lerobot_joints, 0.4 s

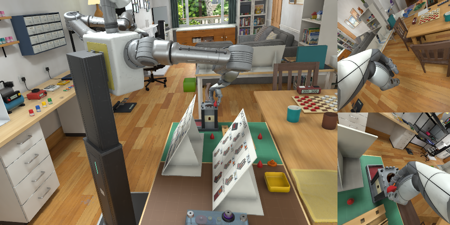R joints 59 67 -78 112 99 -42 -40, 549 -224 187, -2 -5 -100, 7 100 -5, 16, tips 16 33 134, 26 66 136, 7 65 135, -11 47 60. L joints 64 112 -58 140 79 -53 52, 500 398 488, 0 0 -100, -100 10 0, 12, tips 16 -37 134, 26 -65 136, 7 -65 135, -11 -44 71. Torso joints 862. Base. Camera -540 -1134 769, 57 72 -40, 76 -65 -8
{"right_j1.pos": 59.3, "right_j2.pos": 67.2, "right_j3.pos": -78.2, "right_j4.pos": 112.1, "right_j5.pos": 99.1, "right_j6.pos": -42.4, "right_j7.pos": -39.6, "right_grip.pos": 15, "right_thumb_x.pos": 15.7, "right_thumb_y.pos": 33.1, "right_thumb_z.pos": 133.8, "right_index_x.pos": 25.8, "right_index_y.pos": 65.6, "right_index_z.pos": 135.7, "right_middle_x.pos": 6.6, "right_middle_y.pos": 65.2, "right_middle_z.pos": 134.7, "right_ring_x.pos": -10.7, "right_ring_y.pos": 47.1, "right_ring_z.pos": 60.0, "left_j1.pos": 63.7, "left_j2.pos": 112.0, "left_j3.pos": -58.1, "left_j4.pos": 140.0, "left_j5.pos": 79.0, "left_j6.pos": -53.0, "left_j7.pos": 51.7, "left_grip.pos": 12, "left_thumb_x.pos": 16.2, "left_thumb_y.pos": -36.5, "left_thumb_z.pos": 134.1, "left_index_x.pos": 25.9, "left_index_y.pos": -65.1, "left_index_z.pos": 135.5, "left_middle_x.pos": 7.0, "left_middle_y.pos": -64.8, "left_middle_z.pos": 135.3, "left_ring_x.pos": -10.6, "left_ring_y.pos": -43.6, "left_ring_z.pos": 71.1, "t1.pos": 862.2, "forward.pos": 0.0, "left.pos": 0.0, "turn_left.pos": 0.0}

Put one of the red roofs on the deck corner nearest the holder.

{"right_j1.pos": 58.9, "right_j2.pos": 66.9, "right_j3.pos": -78.7, "right_j4.pos": 112.2, "right_j5.pos": 97.4, "right_j6.pos": -41.9, "right_j7.pos": -39.4, "right_grip.pos": 1, "right_thumb_x.pos": 16.7, "right_thumb_y.pos": 53.2, "right_thumb_z.pos": 127.3, "right_index_x.pos": 23.8, "right_index_y.pos": 55.5, "right_index_z.pos": 132.8, "right_middle_x.pos": 6.7, "right_middle_y.pos": 58.1, "right_middle_z.pos": 131.8, "right_ring_x.pos": -10.7, "right_ring_y.pos": 46.5, "right_ring_z.pos": 60.1, "left_j1.pos": 63.7, "left_j2.pos": 112.0, "left_j3.pos": -58.1, "left_j4.pos": 140.0, "left_j5.pos": 79.0, "left_j6.pos": -53.0, "left_j7.pos": 51.7, "left_grip.pos": 12, "left_thumb_x.pos": 16.3, "left_thumb_y.pos": -36.5, "left_thumb_z.pos": 134.2, "left_index_x.pos": 25.9, "left_index_y.pos": -65.2, "left_index_z.pos": 135.5, "left_middle_x.pos": 7.0, "left_middle_y.pos": -64.4, "left_middle_z.pos": 135.3, "left_ring_x.pos": -10.6, "left_ring_y.pos": -43.8, "left_ring_z.pos": 70.8, "t1.pos": 862.2, "forward.pos": 0.2, "left.pos": -0.1, "turn_left.pos": 0.0}
